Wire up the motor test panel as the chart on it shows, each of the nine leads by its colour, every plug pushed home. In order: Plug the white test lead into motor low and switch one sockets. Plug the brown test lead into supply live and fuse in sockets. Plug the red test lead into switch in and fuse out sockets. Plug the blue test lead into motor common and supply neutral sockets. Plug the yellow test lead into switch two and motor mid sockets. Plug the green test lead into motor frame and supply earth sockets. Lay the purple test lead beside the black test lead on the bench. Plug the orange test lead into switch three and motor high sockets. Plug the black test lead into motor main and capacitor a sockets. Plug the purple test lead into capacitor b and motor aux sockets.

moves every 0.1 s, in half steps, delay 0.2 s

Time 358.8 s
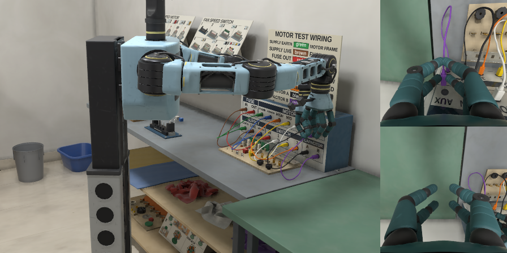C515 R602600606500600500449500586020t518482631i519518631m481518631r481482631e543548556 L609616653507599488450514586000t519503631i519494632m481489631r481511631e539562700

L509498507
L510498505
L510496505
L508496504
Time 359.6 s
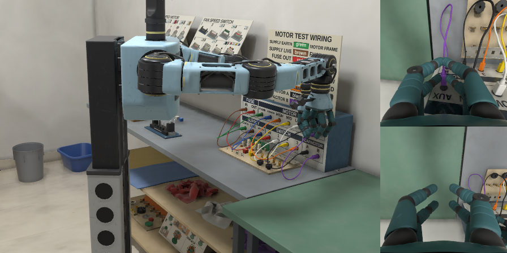C515 R602600606500600500449500586020t518482631i519518631m481518631r481482631e543548556 L612616656506599488451514586000t519503631i519494632m481489631r481511631e540562698

L511500507
L517500511
L519500512
L514500510
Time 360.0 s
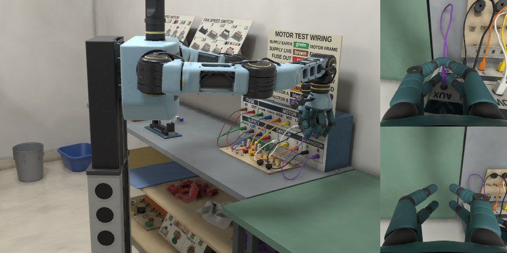C515 R602600605500600500449500586020t518482631i519518631m481518631r481482631e543548556 L613616656507599488451514586000t519503631i519494632m481489631r481511631e540561698

L512500509
hold
hold
L509502507
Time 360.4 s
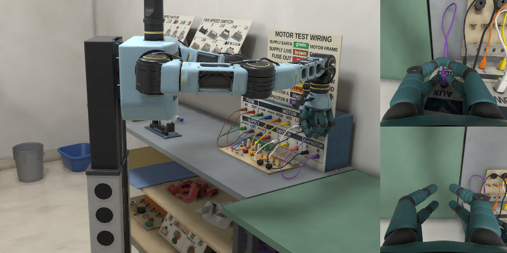C515 R602600605500600500450500586020t518482631i519518631m481518631r481482631e543548556 L614616656506599488451514586000t519503631i519494632m481490631r481511631e541561696

hold
hold
Rt500488500i500512500m500512500r500488500 L501498502t500478486i500534475m500531479r500468479
Rt500477500i500524500m500524500r500476500 L497498499t500501497i500509492m500509494r500491494
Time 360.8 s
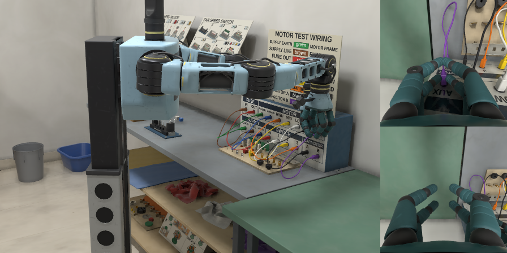C515 R602600605500600500449500586020t518482631i519518631m481518631r481482631e543548556 L614616657506599488451514586000t519503631i519494632m481490630r481511631e541561696

Rt500478500i500523500m500523500r500477500 Lt500525501i500476500m500479501r500521501
R496498495 L497496499t500537500i500466500m500468500r500531500
R487486475i500507499 L488488496500502500500t500534500i500464501m500465500r500534500e500490506
R475474449 L476476492m500480500r500520500
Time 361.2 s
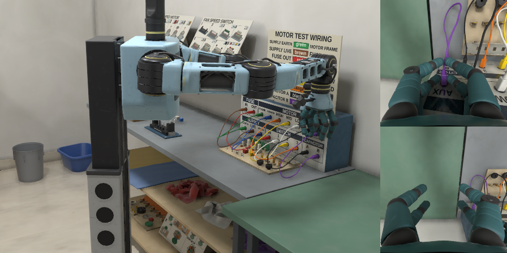C515 R603600606500600500449500586062t518460631i519538632m481539632r481462631e543548556 L615616657507599488451514586014t519517632i519486631m481482631r481519631e541561696

R465462427 L459462485m500492500r500507500
R462460418 L443448478t500502500m500499500r500502500
R467466431501500502500 L419440470503500503500
R476476451 L396438465506500504500
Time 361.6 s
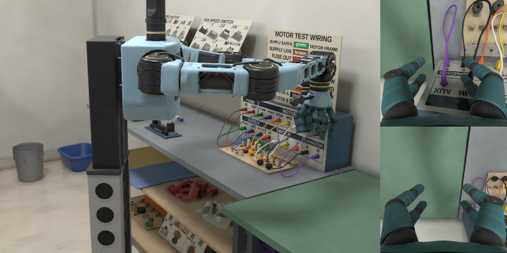C515 R599596598501600500449501586069t518457631i519543631m481543631r481457631e543547547 L611612656507599488452514586069t519543631i519458631m481456631r481543631e540560699

L373440461509498507500
R494494489 L357444458512498509500
L350448456512498509500e489484523
L353450457512500510500
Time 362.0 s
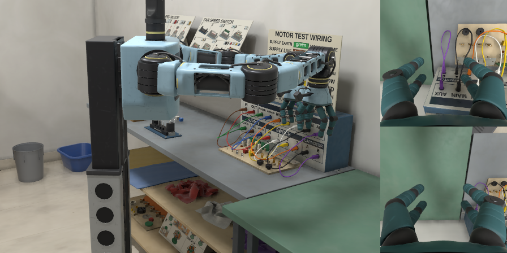C515 R596593590500600500450500586069t518457631i519543631m481543631r481457631e541547537 L594602650506599491451510586070t519543631i519457631m481457631r481544631e537558707

L371458461512500509500
L395466470510500509500e505484496
L434478481e506484494
hold
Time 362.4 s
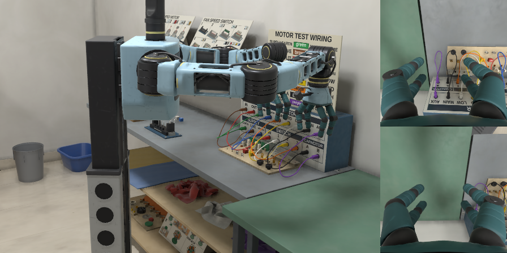C515 R596593590500600500449500586069t518457631i519543631m481543631r481457631e541547537 L571595643503600498450503587070t519543631i519457631m481457631r481544631e535556711

L488496496
hold
hold
hold
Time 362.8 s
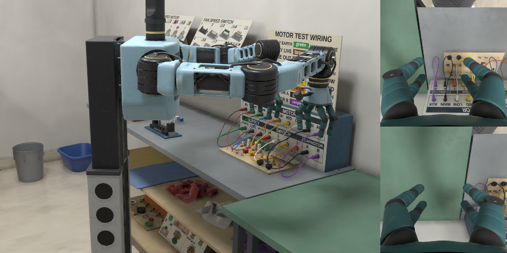C515 R596593590500600500449500586069t518457631i519543631m481543631r481457631e541547537 L566593642500600500450500587070t519543631i519457631m481457631r481544631e535554710

hold
hold
hold
hold
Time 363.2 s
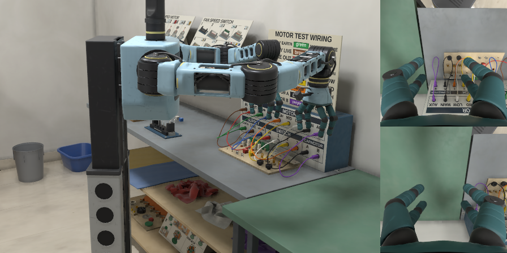C515 R596593590500600500449500586069t518457631i519543631m481543631r481457631e541547537 L566593642500600500450500587070t519543631i519457631m481457631r481544631e535554710

hold
hold
hold
hold
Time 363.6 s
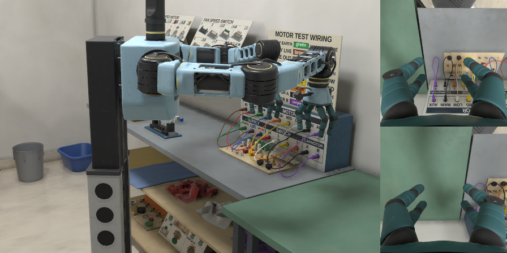C515 R596593590500600500450500586069t518457631i519543631m481543631r481457631e541547537 L566593642500600500450500587070t519543631i519457631m481457631r481544631e535554710

done
